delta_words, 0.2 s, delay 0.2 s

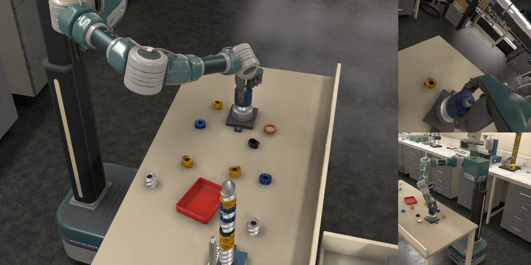R 131 1034 1406, 2 100 1, 24 -1 97, 52, tips 16 15 124, 24 82 126, 6 81 125, -10 40 66, -22 39 60. Base. Camera 1919, -1 65 76, 100 1 0

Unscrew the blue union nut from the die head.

R down 2 tipnear 1 ccw 37 close 18t501519496i499487498m500488497r500500495l501500496 B500500500
